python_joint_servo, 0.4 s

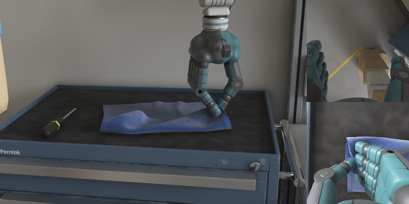R joints -43 91 81 104 -52 -88, 180 -737 60, -2 1 -100, 48 88 0, 0, tips 0 -16 181, 43 4 184, 14 4 184, -14 4 184, -43 4 184. L joints 49 13 56 15 -104 97, 652 241 98, 0 0 -100, 0 -100 0, 156, tips 0 97 180, 43 -93 183, 14 -93 183, -14 -93 183, -43 -93 183. Torso joints 728. Camera -586 -41 407, 79 -53 -32, -56 -82 -3
right.servo_j([-0.749, 1.590, 1.415, 1.822, -0.906, -1.536])
right.gripper.move(0.000)
right.move_thumb(0.000, -0.016, 0.181)
right.move_index(0.043, 0.004, 0.184)
right.move_middle(0.014, 0.004, 0.184)
right.move_ring(-0.014, 0.004, 0.184)
right.move_little(-0.043, 0.004, 0.184)
left.servo_j([0.862, 0.228, 0.984, 0.262, -1.819, 1.694])
left.gripper.move(0.156)
left.move_thumb(0.000, 0.097, 0.180)
left.move_index(0.043, -0.093, 0.183)
left.move_middle(0.014, -0.093, 0.183)
left.move_ring(-0.014, -0.093, 0.183)
left.move_little(-0.043, -0.093, 0.183)
torso.move(0.728)

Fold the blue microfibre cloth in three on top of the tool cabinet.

right.servo_j([-0.680, 1.508, 1.401, 1.698, -0.924, -1.403])
right.move_thumb(0.000, 0.015, 0.164)
right.move_index(0.043, -0.009, 0.177)
right.move_middle(0.014, -0.009, 0.177)
right.move_ring(-0.014, -0.009, 0.177)
right.move_little(-0.043, -0.009, 0.177)
left.servo_j([0.862, 0.228, 0.982, 0.262, -1.818, 1.693])
